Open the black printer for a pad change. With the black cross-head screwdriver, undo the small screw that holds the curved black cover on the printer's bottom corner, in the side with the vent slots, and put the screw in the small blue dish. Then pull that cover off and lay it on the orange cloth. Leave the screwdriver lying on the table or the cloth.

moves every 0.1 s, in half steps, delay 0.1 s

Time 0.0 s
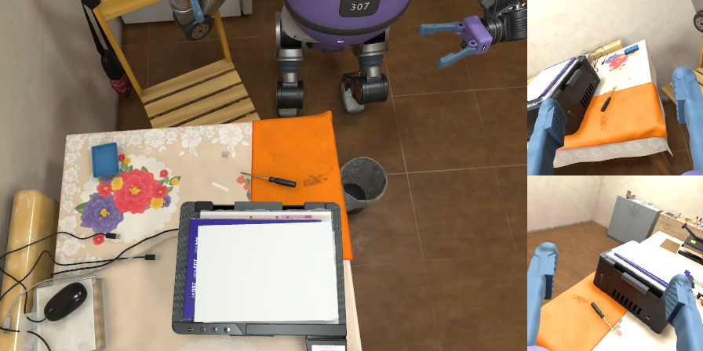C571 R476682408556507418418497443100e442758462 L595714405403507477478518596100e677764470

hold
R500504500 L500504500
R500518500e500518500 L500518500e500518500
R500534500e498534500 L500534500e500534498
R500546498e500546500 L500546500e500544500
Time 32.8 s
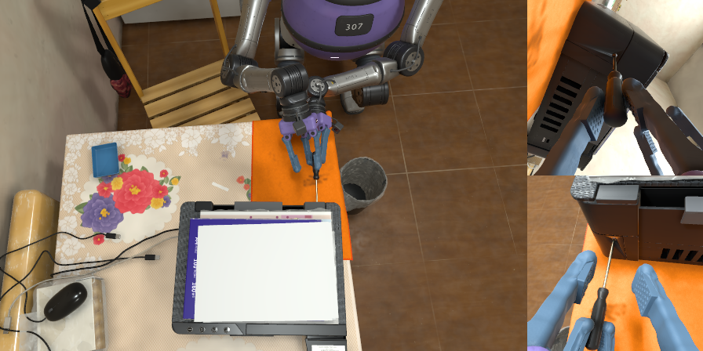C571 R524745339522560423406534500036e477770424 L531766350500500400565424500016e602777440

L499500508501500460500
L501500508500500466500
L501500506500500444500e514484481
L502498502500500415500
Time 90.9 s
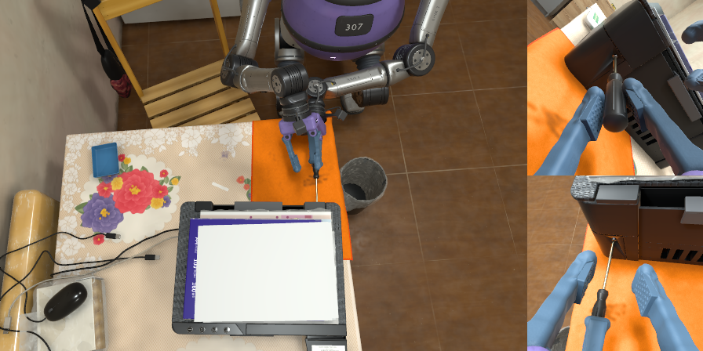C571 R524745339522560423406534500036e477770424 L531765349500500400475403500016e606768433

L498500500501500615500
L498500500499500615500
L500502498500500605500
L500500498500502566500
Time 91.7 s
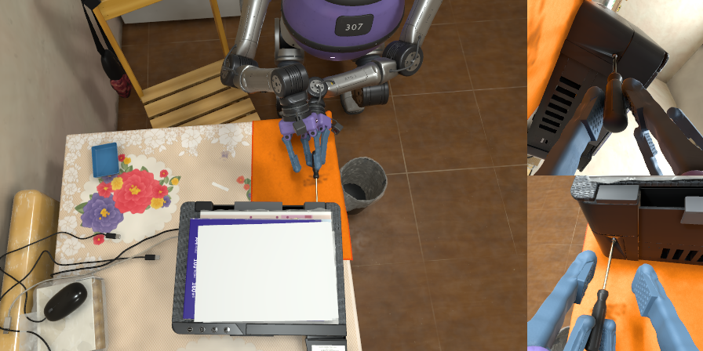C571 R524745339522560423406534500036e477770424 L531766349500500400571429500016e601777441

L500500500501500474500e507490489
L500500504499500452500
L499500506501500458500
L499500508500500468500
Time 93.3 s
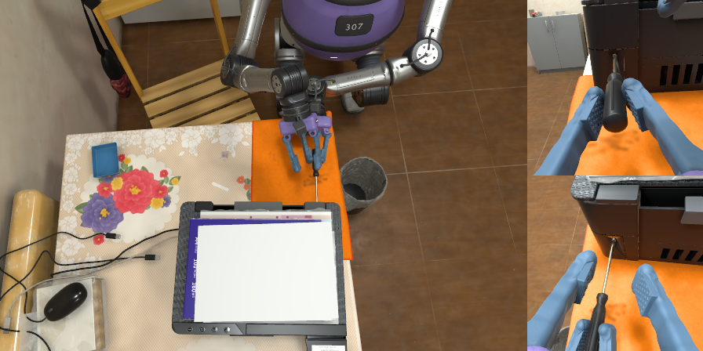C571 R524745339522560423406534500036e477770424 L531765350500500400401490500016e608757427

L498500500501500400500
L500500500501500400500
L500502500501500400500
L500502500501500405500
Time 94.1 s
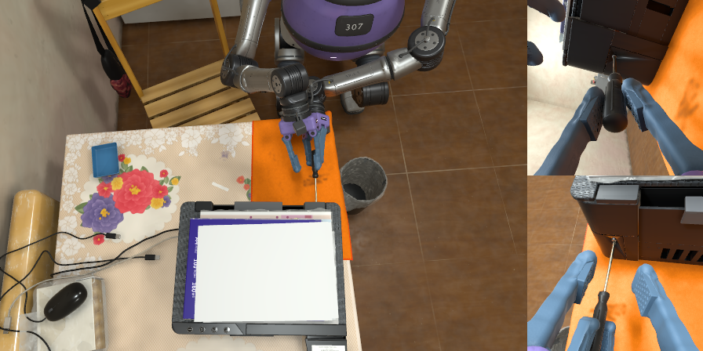C571 R524745339522560423406534500036e477770424 L530766350499500400449586500016e605742424

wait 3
L502500498
L502500500
hold
hold
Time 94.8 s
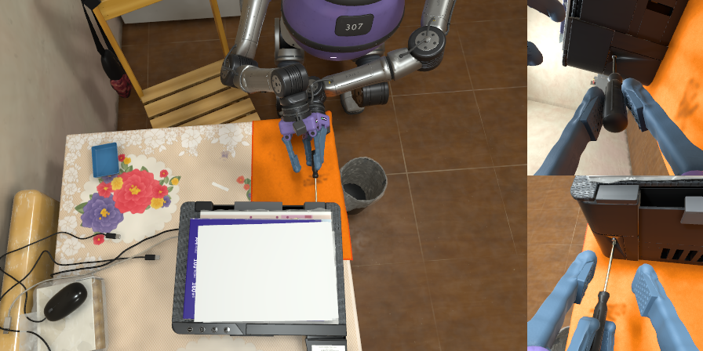C571 R524745339522560423406534500036e477770424 L530766350499500400449586501016e605742424

hold
L500500498
L500500496
L501500494
hold
L501500494
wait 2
L500500498
L502500500
hold
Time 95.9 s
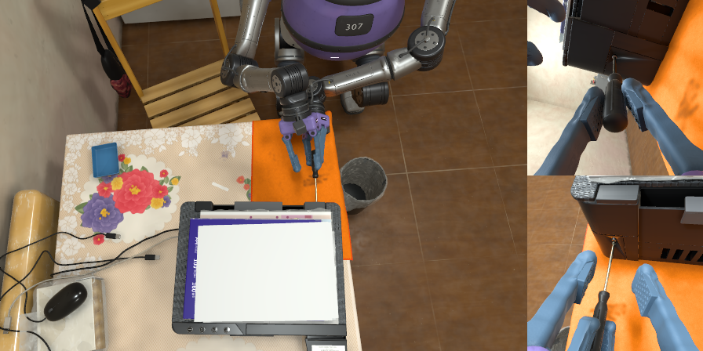C571 R524745339522560423406534500036e477770424 L530766350499500400448586500016e605742424

L500500500
hold
L498500498
L500500496
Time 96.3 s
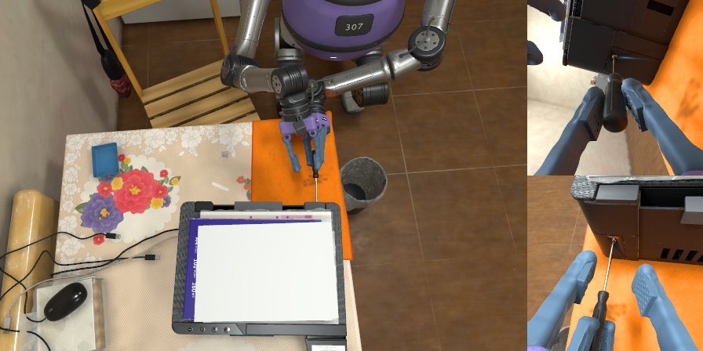C571 R524745339522560423406534500036e477770424 L530766350499500400448586500016e605742424

L500500496
hold
hold
hold
L502500496499500508500
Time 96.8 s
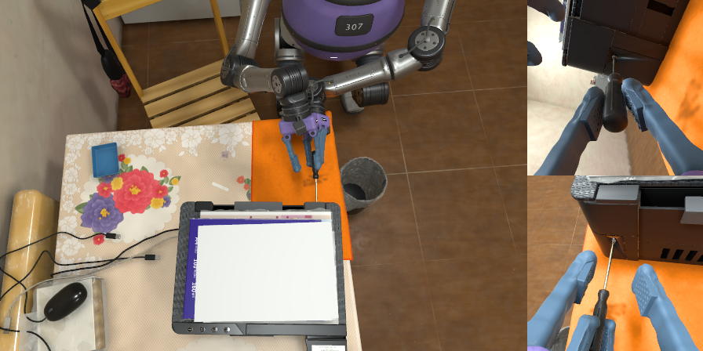C571 R524745339522560423406534500036e477770424 L530766349499500400448586500016e605742424

L502500496501500546500
L502500496500500589500e508530503
L502500496500500607500
L500500496499500613500
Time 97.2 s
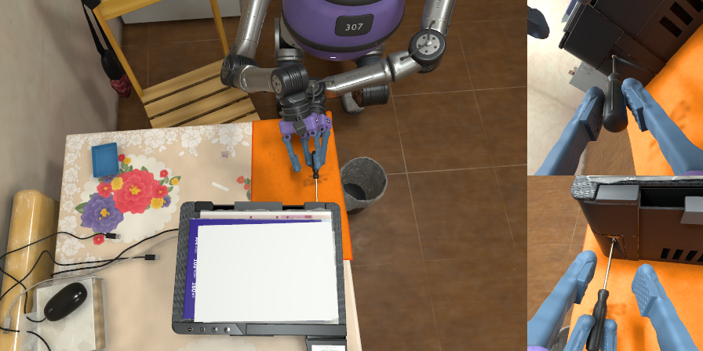C571 R524745339522560423406534500036e477770424 L531765349499500400412547501016e607748424

L502500496501498615500
L502500496501498615500
L502502496499500615500
L502502496499500615500
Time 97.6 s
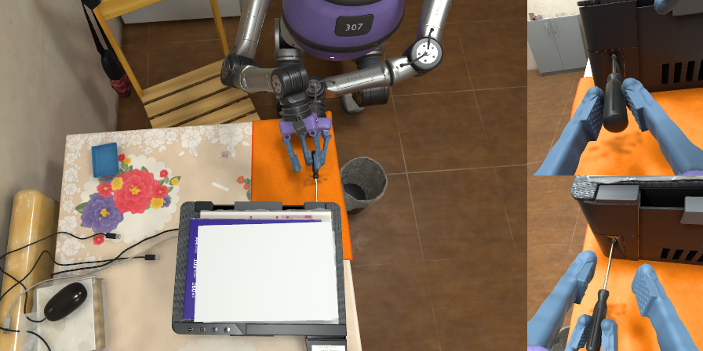C571 R524745339522560423406534500036e477770424 L530765349499500400403475500016e607756427

L502500498499498615500e494540521
L502500498501498615500
L500502498501500615500
L500502498499500615500
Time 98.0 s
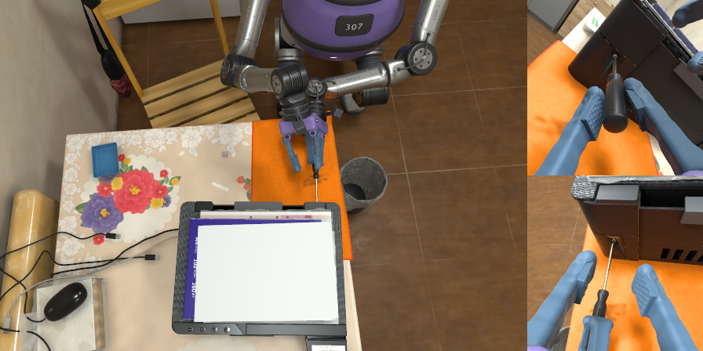C571 R524745339522560423406534500036e477770424 L531765349500500400455411500017e606765431

L500500498499500613500e487530523
L500500498499500613500
L500500500499500615500
L500502500500500605500
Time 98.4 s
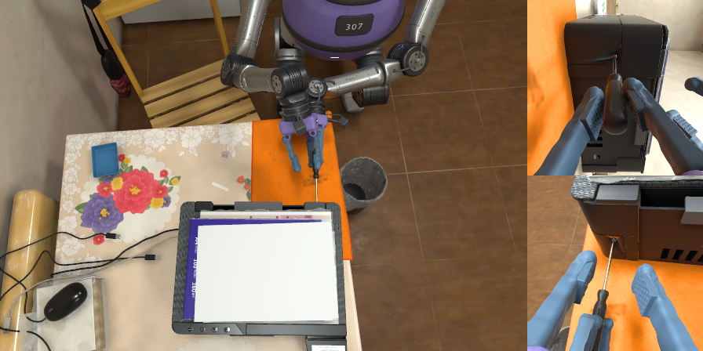C571 R524745339522560423406534500036e477770424 L531766349500500400538407500016e604773437

L500498500501500564500
L500498500499500524500
L500500500
hold
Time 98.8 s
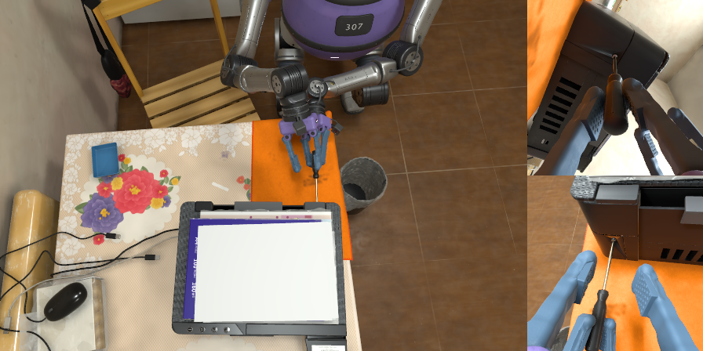C571 R524745339522560423406534500036e477770424 L531766349500500400570429500016e601777441

L500500500500500498500
L500500502501500478500
L500500502501500458500e510488485
L502500504501500460500
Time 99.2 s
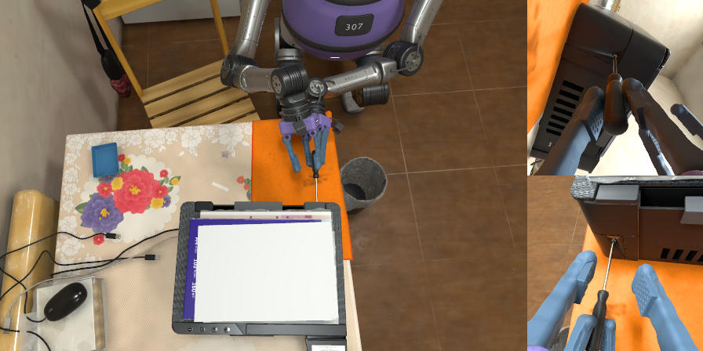C571 R524745339522560423406534500036e477770424 L531766349500500400562421500016e601776440

L501500506500500466500
L499498506500500444500
L500498502500500415500
L502498500499500403500
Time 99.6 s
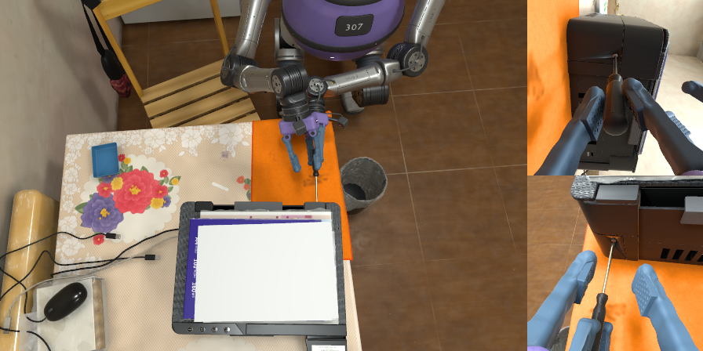C571 R524745339522560423406534500036e477770424 L531765350500500400526403500016e604774437

L502500498499500399500e515466474
L498500500501500400500
L498498500501500400500
L500498500501500400500
